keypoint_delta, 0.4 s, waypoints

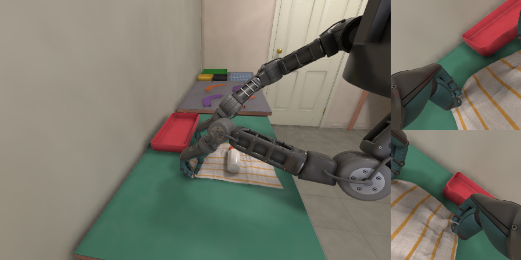R 27 474 721, -3 100 0, -98 -3 20, 0, tips 17 45 120, 21 58 123, 4 58 123, -12 57 122. L -27 472 529, -1 100 0, 98 1 -19, 4, tips 13 -34 125, 21 -53 126, 4 -53 125, -12 -53 122. Camera 487, -2 48 87, 100 4 0

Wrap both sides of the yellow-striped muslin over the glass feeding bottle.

R510514497506499501506501500t500508497i499490497m500497500r500500500 L509514499499500500508500499t502494499i500506499m500504499r500507500
